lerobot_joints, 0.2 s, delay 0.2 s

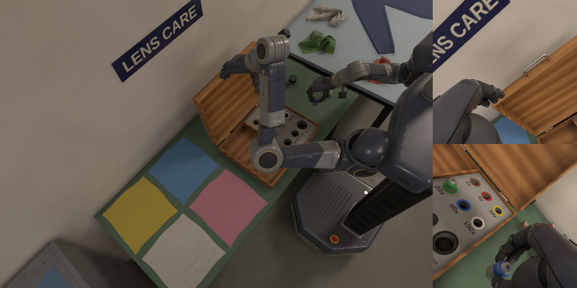R joints 56 42 -89 132 25 -92 37, 376 -100 128, 0 0 -100, 94 34 0, 17, tips 15 30 124, 24 62 125, 6 62 125, -10 42 56, -22 42 51. L joints 38 103 -36 78 65 -115 29, 519 244 486, 0 0 -100, -100 0 0, 96, tips 15 12 123, 21 -106 124, 4 -106 125, -13 -107 122, -28 -104 102. Torso joints 577. Base. Camera 104 732 1224, 39 -29 -87, -75 -66 -11
{"right_j1.pos": 56.0, "right_j2.pos": 41.8, "right_j3.pos": -89.0, "right_j4.pos": 131.8, "right_j5.pos": 25.4, "right_j6.pos": -91.8, "right_j7.pos": 37.2, "right_grip.pos": 17, "right_thumb_x.pos": 15.5, "right_thumb_y.pos": 30.0, "right_thumb_z.pos": 124.1, "right_index_x.pos": 24.1, "right_index_y.pos": 62.0, "right_index_z.pos": 125.3, "right_middle_x.pos": 5.7, "right_middle_y.pos": 61.6, "right_middle_z.pos": 125.2, "right_ring_x.pos": -10.4, "right_ring_y.pos": 42.4, "right_ring_z.pos": 55.8, "right_little_x.pos": -22.0, "right_little_y.pos": 42.0, "right_little_z.pos": 51.1, "left_j1.pos": 38.4, "left_j2.pos": 103.2, "left_j3.pos": -35.8, "left_j4.pos": 77.9, "left_j5.pos": 65.5, "left_j6.pos": -115.5, "left_j7.pos": 28.8, "left_grip.pos": 100, "left_thumb_x.pos": 15.1, "left_thumb_y.pos": 12.0, "left_thumb_z.pos": 123.1, "left_index_x.pos": 21.1, "left_index_y.pos": -105.7, "left_index_z.pos": 124.2, "left_middle_x.pos": 4.0, "left_middle_y.pos": -106.2, "left_middle_z.pos": 125.3, "left_ring_x.pos": -12.5, "left_ring_y.pos": -106.9, "left_ring_z.pos": 121.5, "left_little_x.pos": -28.1, "left_little_y.pos": -104.4, "left_little_z.pos": 102.2, "t1.pos": 576.5, "forward.pos": 0.0, "left.pos": 0.0, "turn_left.pos": 0.0}

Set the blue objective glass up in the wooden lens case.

{"right_j1.pos": 31.9, "right_j2.pos": 45.6, "right_j3.pos": -78.7, "right_j4.pos": 119.8, "right_j5.pos": 23.1, "right_j6.pos": -93.4, "right_j7.pos": 45.6, "right_grip.pos": 2, "right_thumb_x.pos": 16.3, "right_thumb_y.pos": 40.6, "right_thumb_z.pos": 121.0, "right_index_x.pos": 23.0, "right_index_y.pos": 55.3, "right_index_z.pos": 123.4, "right_middle_x.pos": 5.5, "right_middle_y.pos": 56.2, "right_middle_z.pos": 123.2, "right_ring_x.pos": -10.7, "right_ring_y.pos": 42.7, "right_ring_z.pos": 55.5, "right_little_x.pos": -21.6, "right_little_y.pos": 42.0, "right_little_z.pos": 51.0, "left_j1.pos": 38.5, "left_j2.pos": 103.2, "left_j3.pos": -35.7, "left_j4.pos": 78.0, "left_j5.pos": 65.5, "left_j6.pos": -115.5, "left_j7.pos": 28.8, "left_grip.pos": 100, "left_thumb_x.pos": 15.1, "left_thumb_y.pos": 12.0, "left_thumb_z.pos": 123.1, "left_index_x.pos": 21.1, "left_index_y.pos": -105.7, "left_index_z.pos": 124.2, "left_middle_x.pos": 4.0, "left_middle_y.pos": -106.2, "left_middle_z.pos": 125.3, "left_ring_x.pos": -12.5, "left_ring_y.pos": -106.9, "left_ring_z.pos": 121.5, "left_little_x.pos": -28.1, "left_little_y.pos": -104.4, "left_little_z.pos": 102.2, "t1.pos": 576.6, "forward.pos": -0.1, "left.pos": 0.0, "turn_left.pos": 0.0}
